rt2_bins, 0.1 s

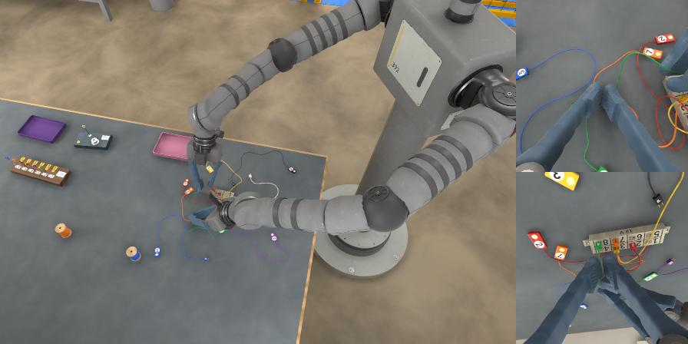R 729 9 45, 22 35 -91, -85 52 0, 4. L 778 85 20, 59 -46 -67, -75 -62 -23, 2. Camera 730 610 1016, -16 -52 -84, -95 31 -2

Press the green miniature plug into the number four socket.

0 128 128 128 128 128 128 241 128 128 128 128 128 128 242
